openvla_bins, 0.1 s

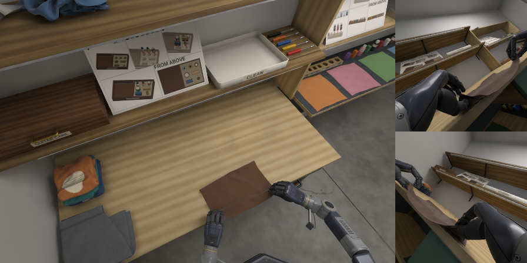R 364 293 1034, -71 1 70, -53 -67 -52, 0, tips 15 42 125, 22 50 126, 6 50 125, -13 47 122, -27 49 109. L 102 388 971, 20 -40 89, -11 90 43, 18, tips 15 -31 124, 21 -63 125, 4 -63 125, -13 -64 122, -28 -66 109. Base. Camera 1063, -1 -55 -84

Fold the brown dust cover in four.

128 127 127 128 128 128 0 128 128 128 128 128 128 128 128 128 128 128 128 128 128 128 129 131 128 128 128 128 78 128 128 128 128 128 128 128 128 128 128 128 128 128 128 128 128 128 128
